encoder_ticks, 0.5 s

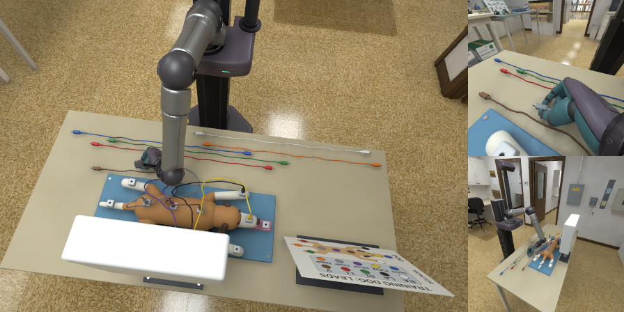R joints 3 73 -1 77 140 -71 27, 484 -195 15, 11 -61 -79, -98 -18 0, 0, tips 16 36 124, 16 59 125, 7 44 67, -10 41 59, -21 40 53. Torso joints 757. Base. Camera 920 159 1079, -44 0 -90, -12 99 5
2086,2882,2032,2920,3642,1239,2350,0,16,36,124,16,59,125,7,44,67,-10,41,59,-21,40,53,757,0,0,2048

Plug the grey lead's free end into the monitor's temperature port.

2078,2736,2038,3008,3612,1212,2293,1,16,43,122,17,52,123,7,44,63,-10,43,56,-21,41,51,757,0,0,2048
